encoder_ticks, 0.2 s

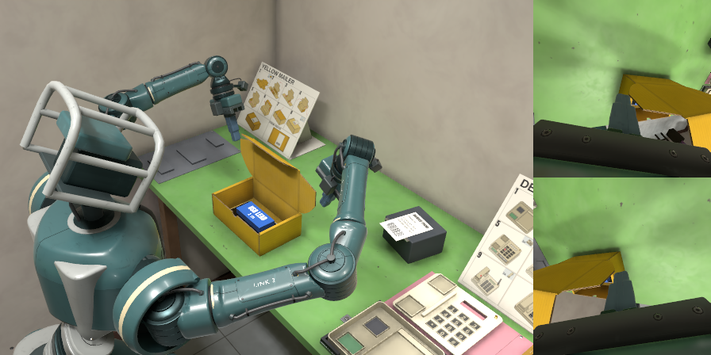R joints 103 34 -83 72 -66 89 -136, 551 -134 991, 3 42 -91, -4 -91 -42, 0. L joints 108 40 -94 56 122 -96 19, 570 259 990, -2 -43 -90, -4 -90 43, 0. Torso joints 256. Base. Camera -250 -874 1816, 52 63 -57, 77 -64 0
3217,2437,1102,2866,1295,3061,501,0,3272,2502,978,2689,3433,955,2262,0,256,0,0,2048

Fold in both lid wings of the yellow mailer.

3216,2412,1104,2856,1296,3056,516,0,3269,2492,984,2709,3432,968,2287,0,256,0,0,2048
